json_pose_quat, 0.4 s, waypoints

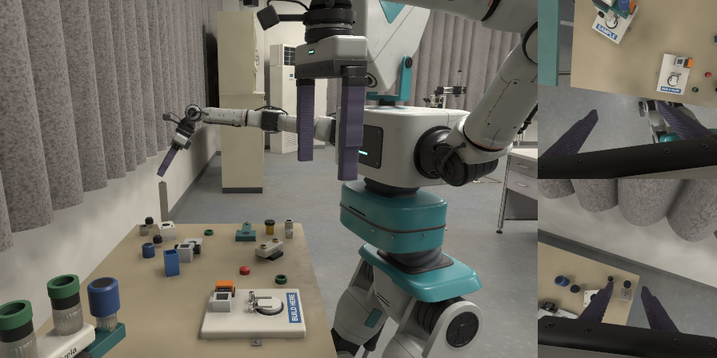R 605 -659 972, 53 -6 -85, -10 -99 0, 60. L 400 331 1180, 0 0 -100, 0 -100 0, 128. Base. Camera 641 820 1284, -30 -93 -24, -95 30 0
{"right": {"position": [0.605, -0.659, 0.972], "rotation": [0.015, 0.960, -0.050, 0.274], "gripper": 0.060}, "left": {"position": [0.400, 0.331, 1.180], "rotation": [0.000, 1.000, 0.001, 0.000], "gripper": 0.128}, "base": [0.000, 0.000, 0.000]}

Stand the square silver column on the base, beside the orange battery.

{"right": {"position": [0.605, -0.660, 0.916], "rotation": [0.011, 0.961, -0.039, 0.274], "gripper": 0.049}}
